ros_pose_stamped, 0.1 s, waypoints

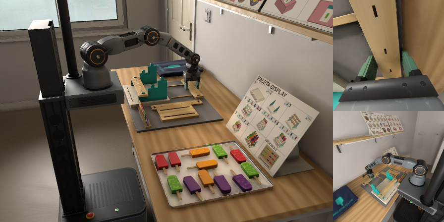R 640 157 34, 0 0 -100, 100 -1 0, 62. Base. Camera 12 -1536 775, 23 86 -45, 96 -27 -1
pose: {position: {x: 0.6404, y: 0.1567, z: 0.0339}, orientation: {x: -0.712, y: -0.702, z: 0.001, w: 0.001}}
gripper: {position: 0.0622}
base: {forward: 0.0000, left: 0.0000, turn_left: 0.000}

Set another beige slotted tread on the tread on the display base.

pose: {position: {x: 0.6408, y: 0.1565, z: 0.0344}, orientation: {x: -0.709, y: -0.705, z: -0.002, w: 0.005}}
gripper: {position: 0.0222}
base: {forward: 0.0002, left: 0.0000, turn_left: -0.001}
